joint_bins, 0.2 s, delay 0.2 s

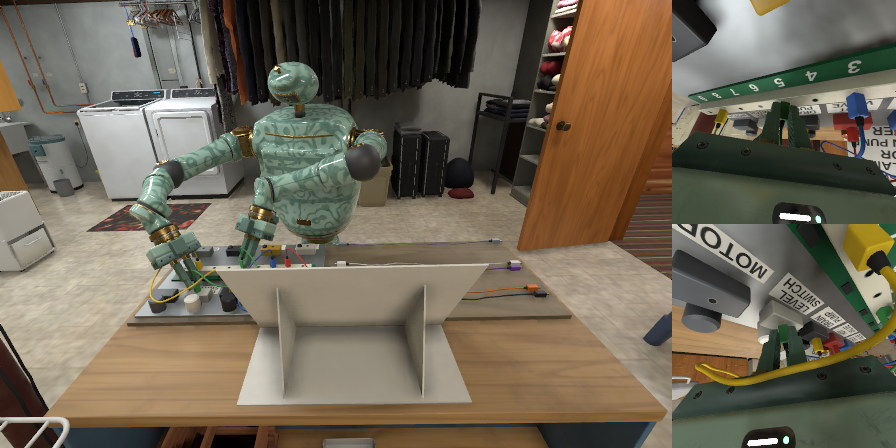R joints 91 28 -82 69 119 -70 -17, 659 -84 68, 18 55 -82, -95 31 1, 12. L joints 110 14 -109 110 76 -80 113, 527 -20 67, 54 -18 -82, 31 95 0, 12. Torso joints 228. Base. Camera 1167 470 537, -85 -29 -43, -30 95 -3

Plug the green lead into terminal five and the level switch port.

128 128 128 127 128 127 128 63 128 128 128 127 128 128 127 63 128 128 128 128
